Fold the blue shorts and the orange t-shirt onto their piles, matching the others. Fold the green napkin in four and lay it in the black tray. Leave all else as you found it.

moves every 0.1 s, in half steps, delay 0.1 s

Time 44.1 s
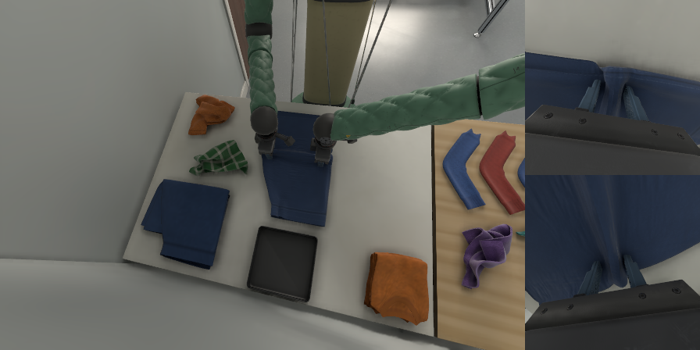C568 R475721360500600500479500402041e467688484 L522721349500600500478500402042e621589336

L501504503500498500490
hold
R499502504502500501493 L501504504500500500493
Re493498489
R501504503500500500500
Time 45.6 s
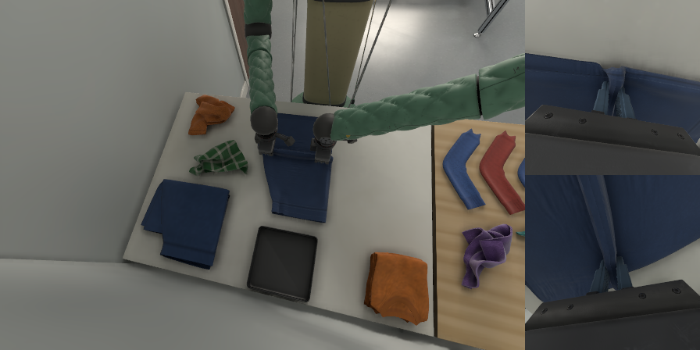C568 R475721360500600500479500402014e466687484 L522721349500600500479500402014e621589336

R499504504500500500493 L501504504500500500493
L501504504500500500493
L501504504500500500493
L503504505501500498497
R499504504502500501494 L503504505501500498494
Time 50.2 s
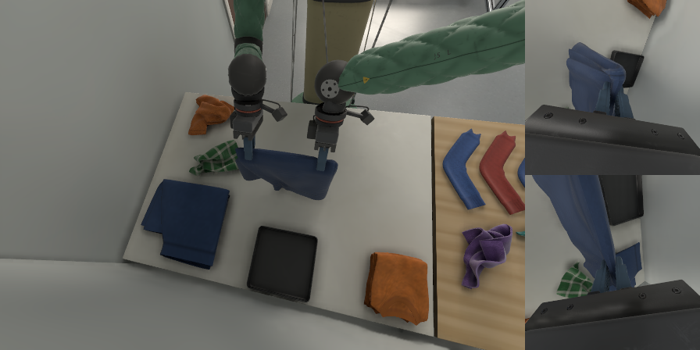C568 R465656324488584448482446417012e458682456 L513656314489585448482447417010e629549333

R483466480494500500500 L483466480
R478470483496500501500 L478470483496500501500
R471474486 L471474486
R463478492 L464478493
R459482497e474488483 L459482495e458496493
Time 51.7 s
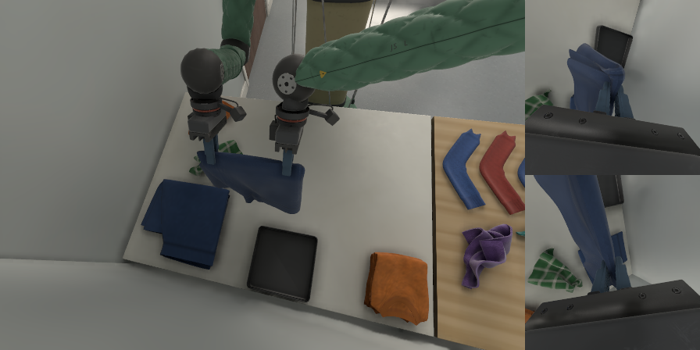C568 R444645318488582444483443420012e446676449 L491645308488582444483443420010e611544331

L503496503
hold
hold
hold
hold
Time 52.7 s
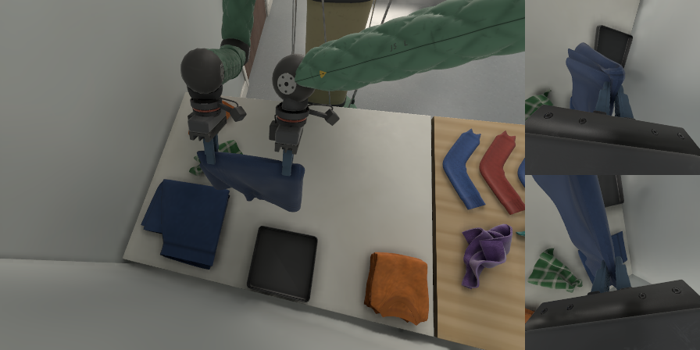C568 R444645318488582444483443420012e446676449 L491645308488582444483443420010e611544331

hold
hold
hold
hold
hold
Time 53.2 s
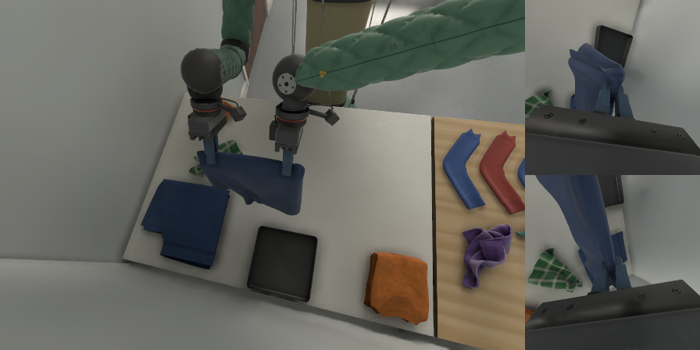C568 R444645318488582444483443420012e446676449 L491645308488582444483443420010e611544331

hold
hold
hold
hold
hold
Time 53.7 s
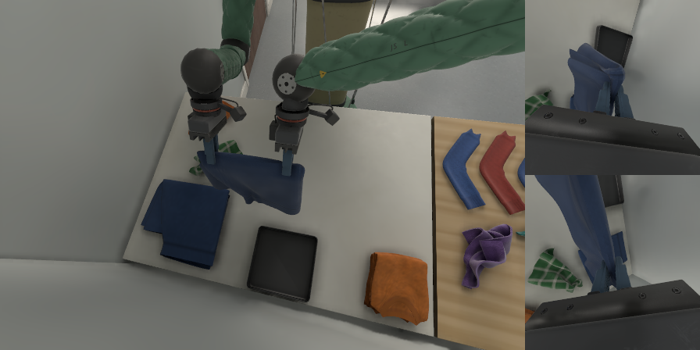C568 R444645318488582444483443420012e446676449 L491645308488582444483443420010e611544331

hold
hold
hold
hold
hold
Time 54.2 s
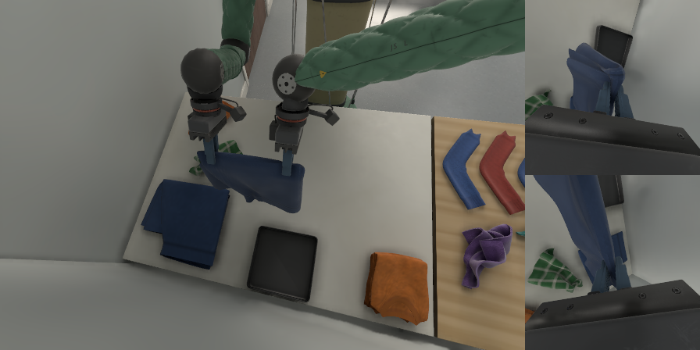C568 R444645318488582444483443420012e446676449 L491645308488582444483443420010e611544331

hold
hold
hold
hold
hold
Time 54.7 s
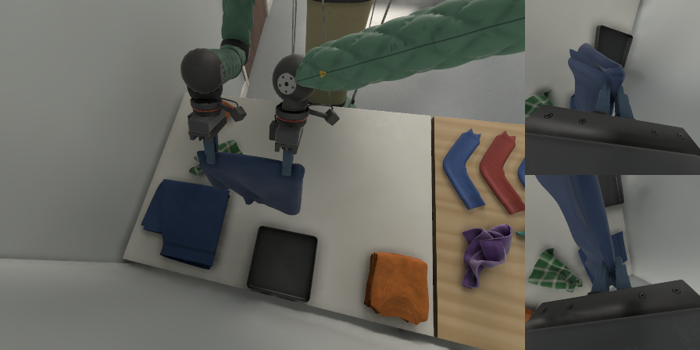C568 R444645318488582444483443420012e446676449 L491645308488582444483443420010e611544331

hold
hold
hold
hold
hold
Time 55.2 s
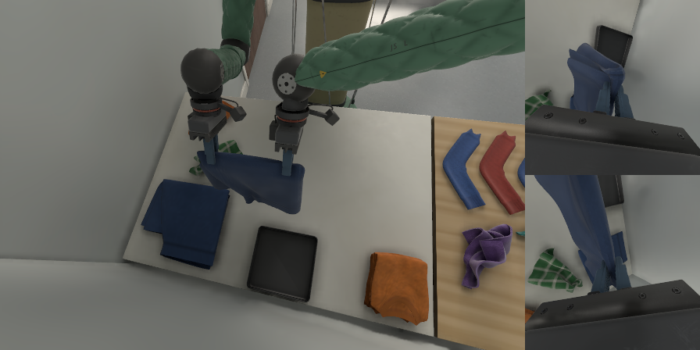C568 R444645318488582444483443420012e446676449 L491645308488582444483443420010e611544331

hold
hold
hold
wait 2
R501494503
hold
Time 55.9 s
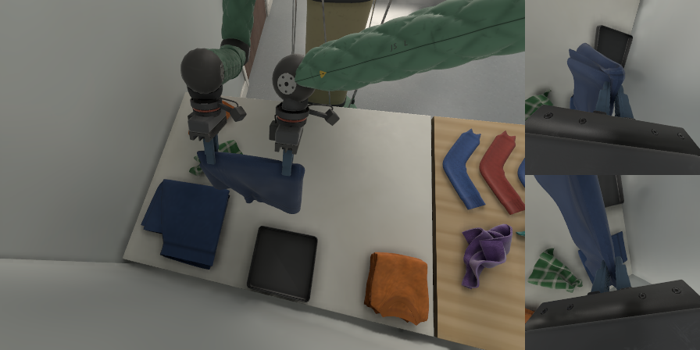C568 R444645318488582444483443420012e446676449 L491645308488582444483443420010e611544331

Re497504482 Le498508499
Re497514476 L501494503e500512500
Re496520472 Le502518501
R502492501e496520467 Le504518501
Re496522467 Le504520501
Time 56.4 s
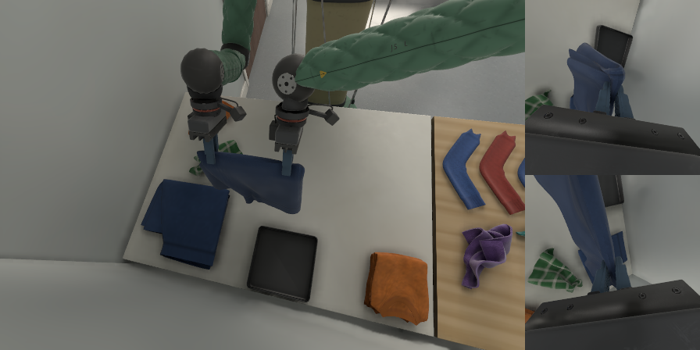C568 R444645318488582444483443420012e446679446 L491645308488582444483443420010e612545331

Re496524465 Le503522503
R503496503e496524467 Le503522503
Re495522469 L504496501e503520503
Re496518472 Le501520503
Re499514477 Le500518500
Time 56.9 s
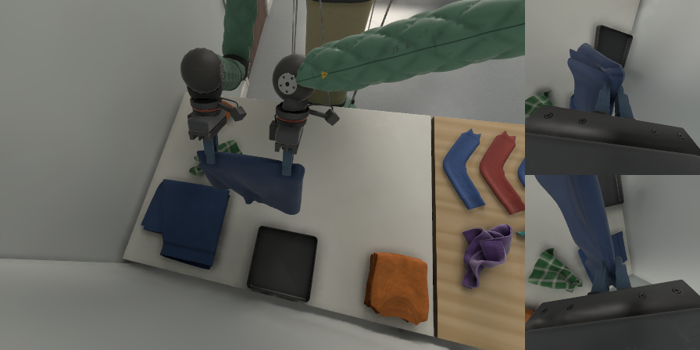C568 R444645318488582444483443420012e444686440 L492645307488582444483443420010e614549332

R501498503 L501498503
R501498503
hold
L503496503
hold
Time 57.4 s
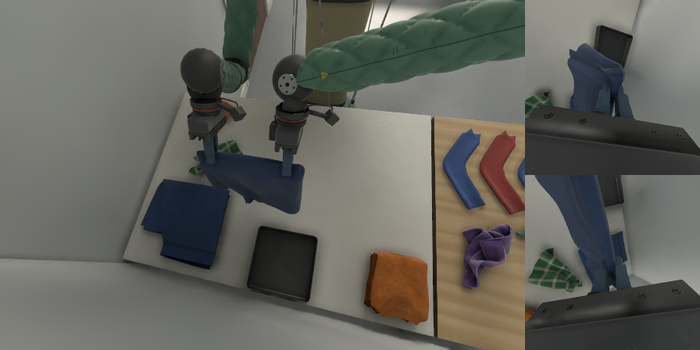C568 R444645318488582444483443420012e444688438 L491645308488582444483443420010e614550332

hold
hold
hold
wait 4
R497496501 L497496501
R492496499 L492496499
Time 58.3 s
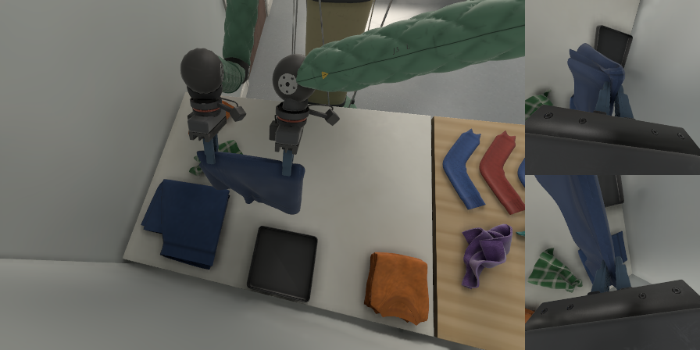C568 R444645318488582444483443420012e444688438 L492645307488582444483443420010e614550332

R486496498 L485498500
R482496496498500499500 L480498498
R476496497 L476496497497500501500
R472496495 L472494495
R468494494497500501500 L469496492
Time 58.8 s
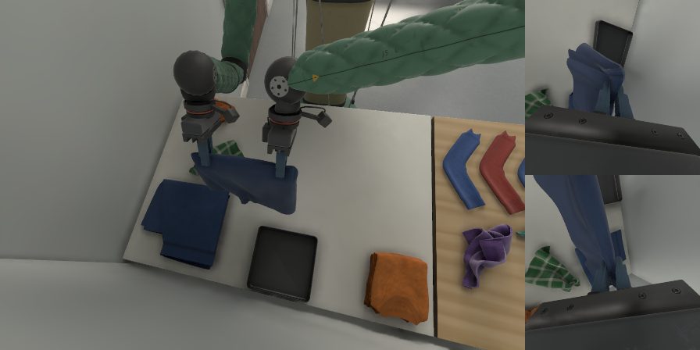C568 R440645317488582444483443420012e443688438 L487645306488582444483442420010e610551332

R463494492 L465496491
R459496489e476490490 L461498490497500501500e454512498
R456496486e475488488 L456496488
R452494485497500501500e476488488 L452496487
R449494484e476486488 L449494484498500499500
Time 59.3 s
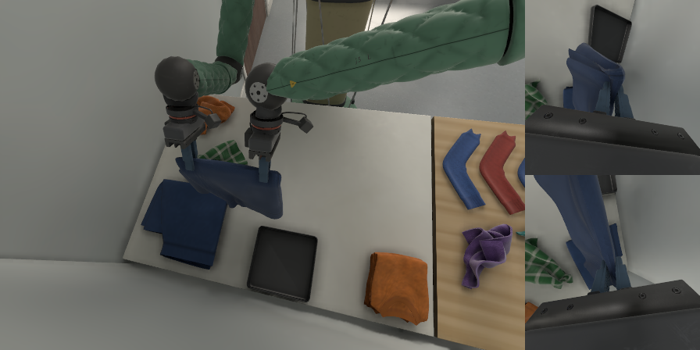C568 R429645314488581443483442421012e437686437 L476645303488581443483441421010e600552332

R447496481497500501500e476484488 L450496480496500501500
R446496479 L446496479
R448494477497500501500 L448496477
R450494478496502501500 L450494478497500501500
R449494475 L449494475
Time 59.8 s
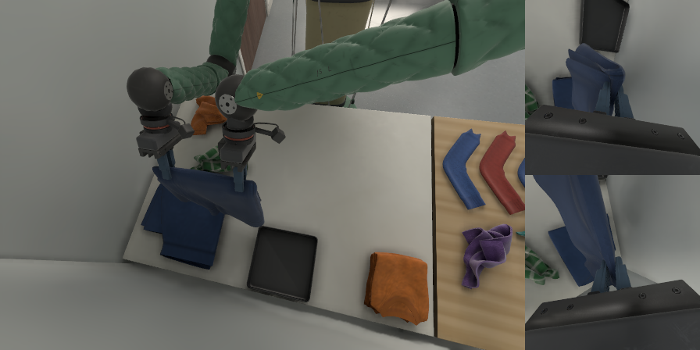C568 R414645308488580442483441421012e431682436 L462645298488580442483440422010e587555332

R449494475497500501500 L449496475497500501500e439518508
R449496475 L451496476496500501500e436520509
R451496476497500501500 L453496475e443526509
R450494472496500501500 L452496472e440530510
R451494470496500501500 L451496470497500501500e439532512
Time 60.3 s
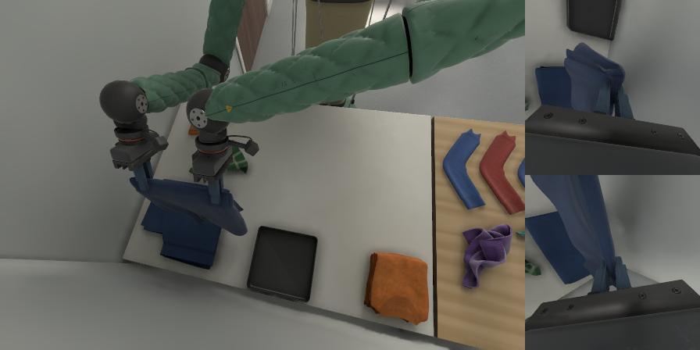C568 R400645301487579440483439423012e426678432 L447645291488579440483439423010e574557334

R450496467 L450496467495502503500e433530514
R448496467497500501500 L448496467e432534516
R446498464495500503500 L446496466496500501500
R448498465 L450500465496500501500
R452498466496502501500 L453500464495500503500
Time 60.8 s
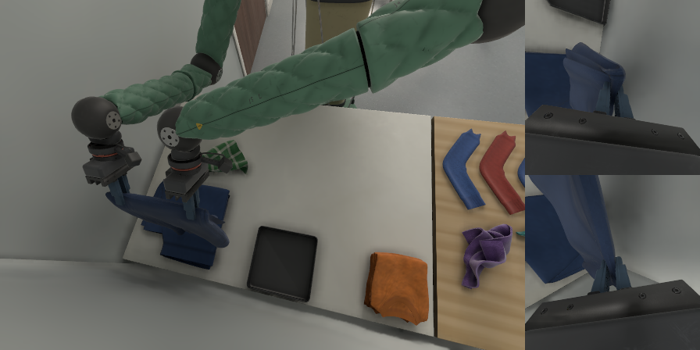C568 R385645292487577438484437424011e421672428 L433645281487578438483437424010e559562338

R453498462 L453498462495500503500
R458500461496500501500 L458500461496500501500
R462500461 L462500461496500501500e426546533
R467502460495500503500e488468467 L468502462496500501500e426544533
R473504460 L474504462496500501500e430548536
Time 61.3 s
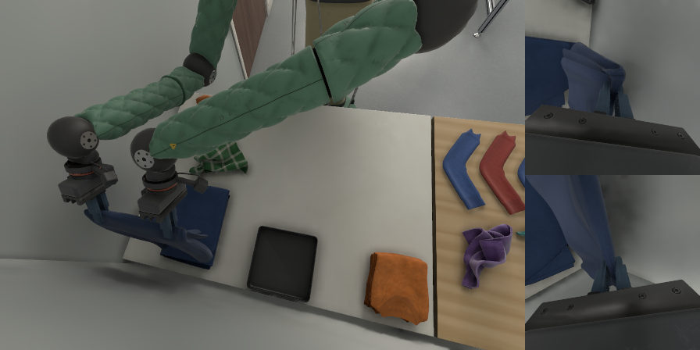C568 R372647281487576436484435426011e418666421 L420647271486576436484435426010e545569343

R477508459 L480510458e430556541
R484520457 L484520457
R489526463 L488528465
R492532472 L493534475
R496530486 L499532489
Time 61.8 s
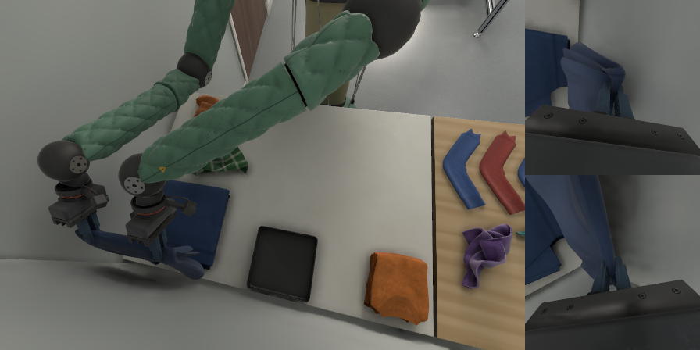C568 R366652270486575435484434427011e417660415 L413652259486575435484434427010e533578350

R499528496 L503528497
R502528501 L505526504
R502524501 L505524504
R502522501 L505522506
R501520503 L505520506
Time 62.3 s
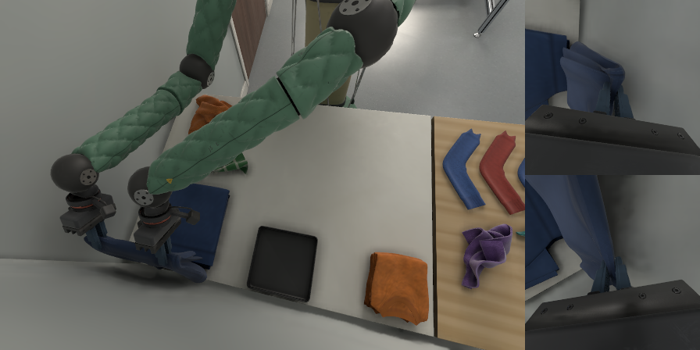C568 R365661267486574435484433427011e419661415 L412661257486575435484433427010e529586353

R501516503 L505514506
R503510503 L505508506
hold
hold
hold
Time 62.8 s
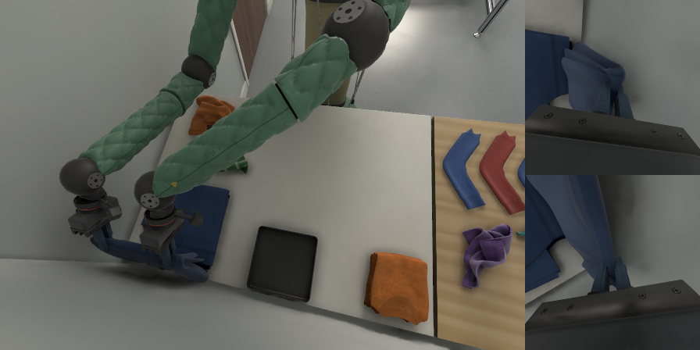C568 R365666267486575435484433427011e420663416 L412666257486575435484433427010e528589354

R502494501
hold
hold
hold
hold
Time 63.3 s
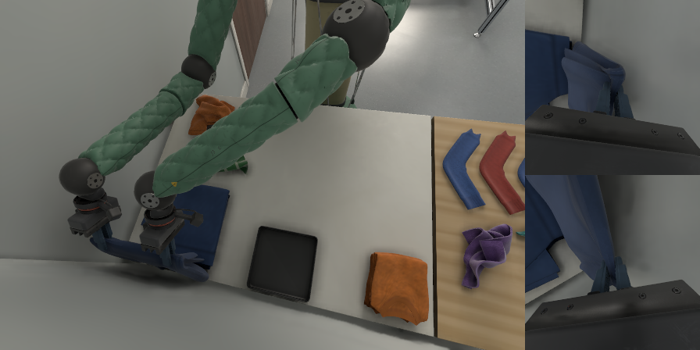C568 R365666267486575435484433427011e420662415 L412666257486575435484433427010e528589355

hold
hold
hold
hold
hold
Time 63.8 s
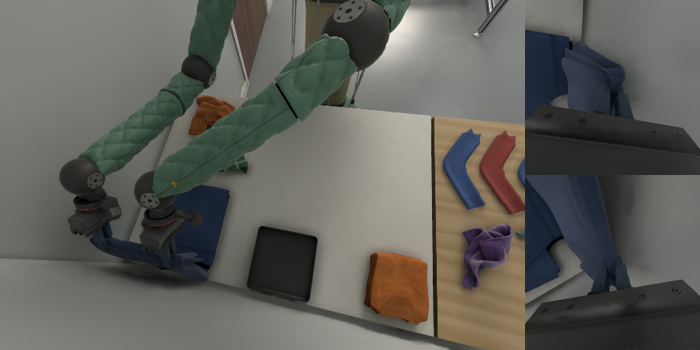C568 R365666267486575435484433427011e420662415 L412666257486575435484433427010e528589355

hold
hold
hold
hold
hold
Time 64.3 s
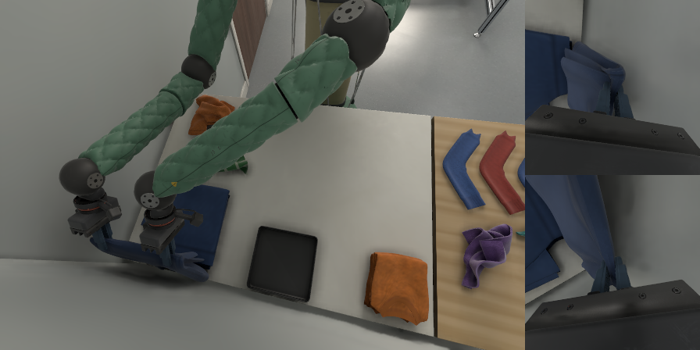C568 R365666267486575435484433427011e420662415 L412666257486575435484433427010e528589355

hold
hold
R504498508 L505496510
R505500512 L506498513
R505502516 L509500518
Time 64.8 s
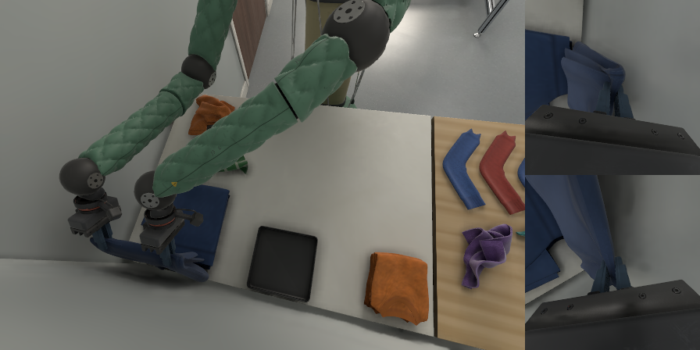C568 R365666267486575435484433427011e420663416 L412666257486575435484433427010e528589354

R507502519 L507502523
R507506523 L508506528e480518517
R507508530 L509508530
R508510534 L510508535
R509510537 L511510539
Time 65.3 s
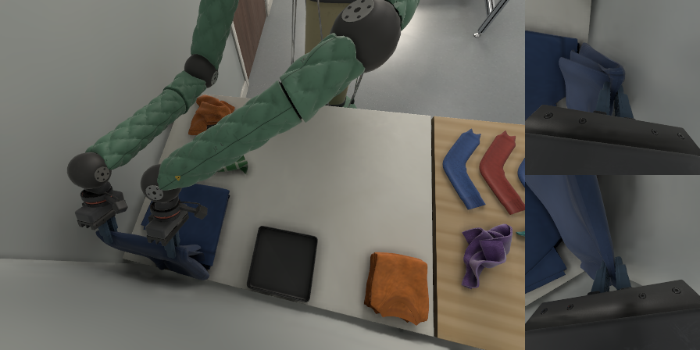C568 R366669273486575435484433427011e420667421 L413669262486574434484433427010e531587352

R511512539 L513514540
R509512537 L511514537
R508514534e497512522 L509514537
R507518536 L509516537
R507518536 L510518535e488520511
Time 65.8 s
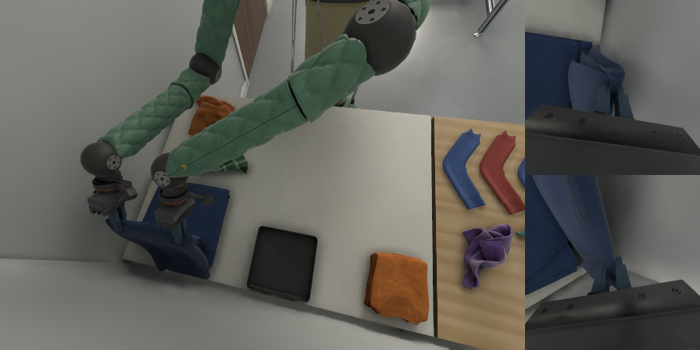C568 R368673282486574435484433427011e421673430 L415673272486574435484433427010e536586349

R510520535 L510520535
R510518535 L509520537
R510520535 L510520535
R509520532 L510520535
R509522532 L510520535
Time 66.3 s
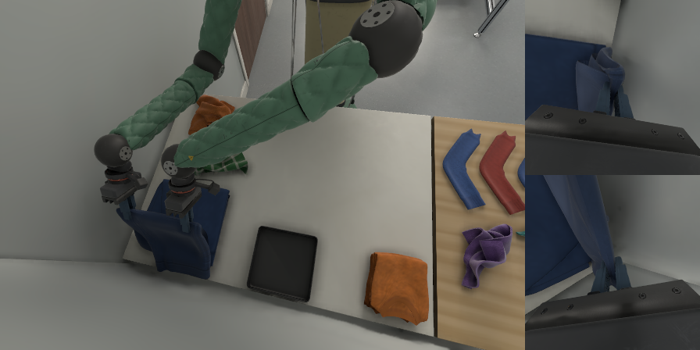C568 R370679291486574435484433427011e422679439 L417679280486574435484433427010e539587348

R508520534 L508522534
R508520534502500501500 L508520534502500501500e486524510
R506522533503500499500 L508522534e488526511
R507522532503500499500 L509522532503500499500e486526512
R509522532 L509524532503500499500
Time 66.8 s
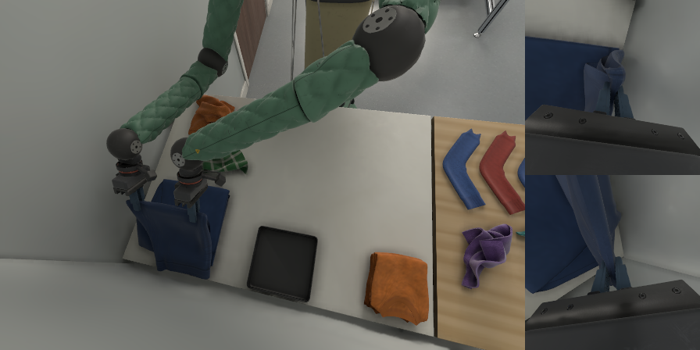C568 R371686299486575436484434427011e423684447 L419686289486575435484434427010e540589347

R509524532502500501500 L509522532
R509522532502500501500 L510522535502500501500
R509522532 L510522535503500499500
R509522532503500499500 L509522532503500499500
R506522533 L509522532503500499500
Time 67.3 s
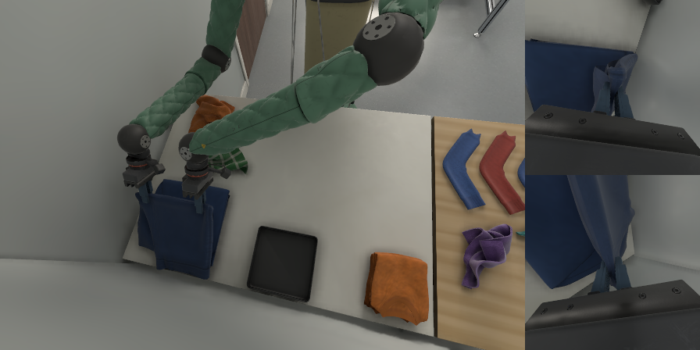C568 R373692307486576437484435426011e425687456 L420692296486576437484435426010e541593347

R506522533503500499500 L509522532
R509522532504500499500 L509522532504500501500e488524511
R509520530 L509522532
R506516527502500501500e496502513 L508518528503500499500
R505516523502500501500 L507516523503500499500
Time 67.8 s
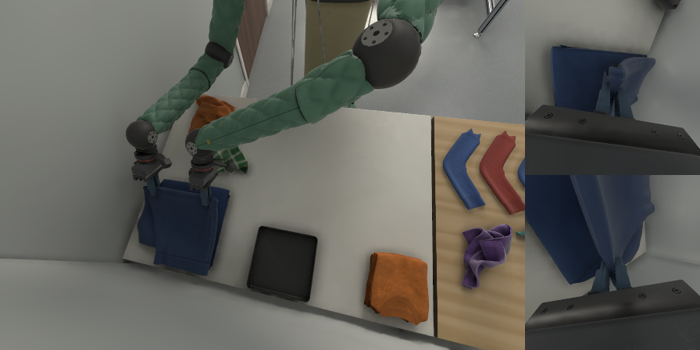C568 R375700315487578439483437424011e427690463 L422700305486578439484437424010e541596348

R505510518 L504510520
R506508514 L506506514
R505504512 L505504512
R504500508
hold
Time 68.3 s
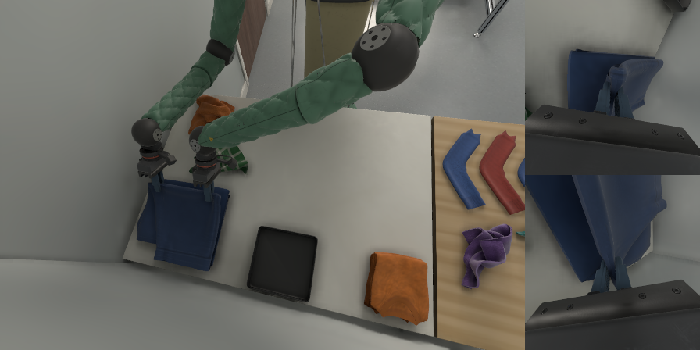C568 R376704320487579439483438423011e427691468 L423704309487579439483438423010e541598348

L503496503
hold
hold
hold
R502494501 L503494503
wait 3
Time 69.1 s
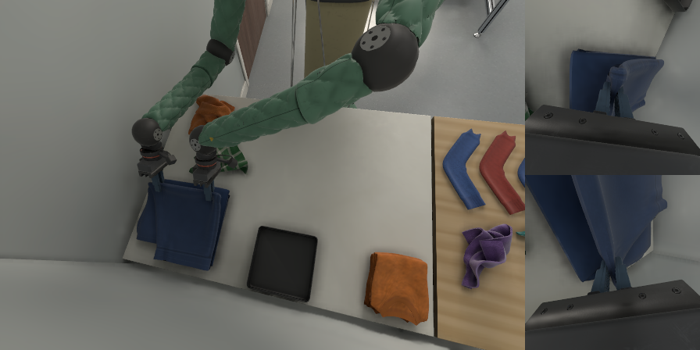C568 R376704320487579440483438423011e427692468 L423704310487579440483438423010e541598348

hold
R505498506 L505498506
R505502510 L507502511
R506508514 L508508515
R507510517 L507512517e494536511
R508512519 L507514519e503544511
R508512519 L508514519e501544511
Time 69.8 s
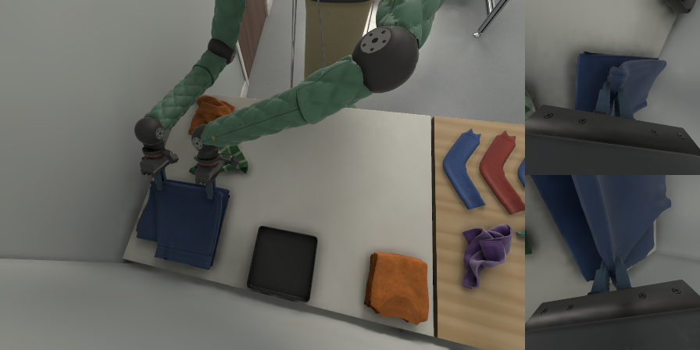C568 R376706322487579439483438423011e428692471 L424706312487579440483438423010e542600348

R507512517 L509512518e499534510
R505512516 L507512519
R505510516 L505510516
R505506512502500501506 L505506512
L505500506502500501509
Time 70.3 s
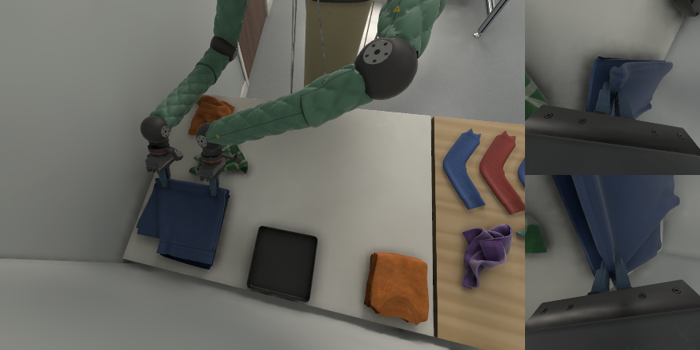C568 R378710326487579439483438423011e430694475 L425710316487579439483438423010e544606349

R501494498500500500510 L502494501502500501510
R501492496500500500506 L501492496500500500509
R501492496500500500506 L501492496500500500507
R501492496 L501492496
R501490496500500500516 L501492496500500500517
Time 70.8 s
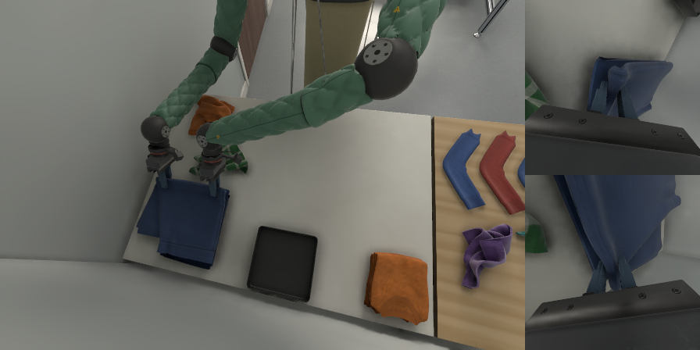C568 R378710326487579440483439423020e430694475 L425710316487579440483439423019e544606349

R501490496 L501492496
R501492498 L501492496
R501494498
R502494501
hold
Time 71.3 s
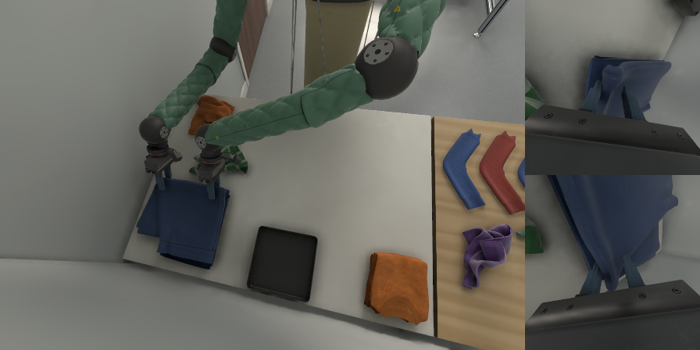C568 R377709325487579440483439423037e429693473 L425709314487579440483439423036e544605348

hold
hold
R503494509 L505494510
R506492521 L506492521
R509488532 L509486532
R510482541 L510480541e496496501
